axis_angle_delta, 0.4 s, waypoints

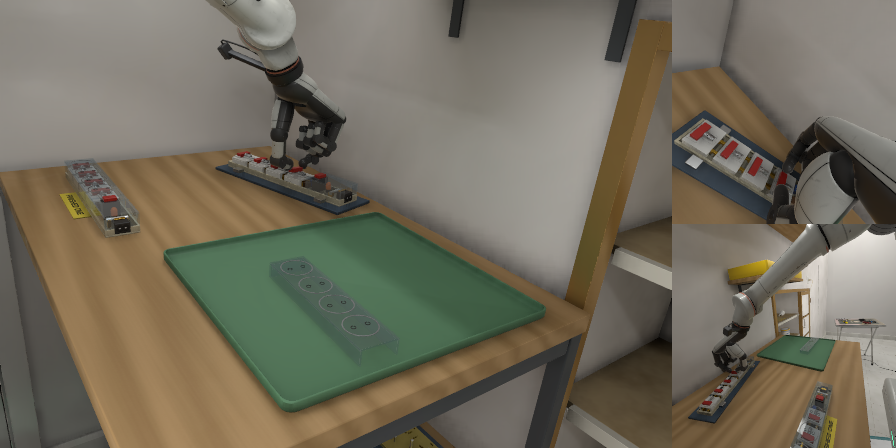R 713 150 38, -10 -4 -99, 95 28 -11, 10, tips 25 45 155, 25 87 157, 9 63 89, -14 60 80, -31 59 72. Camera 207 -762 365, 51 77 -38, 85 -53 8

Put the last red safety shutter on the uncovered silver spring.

position: 0.2 0.1 -0.4; rotation: 0.82 -0.57 -0.01 1.8; gripper: 0.0; thumb: 0.1 0.7 -0.2; index: 0.1 -0.6 -0.3; middle: 0.0 0.0 0.0; ring: 0.0 0.0 0.0; little: 0.1 0.0 0.0
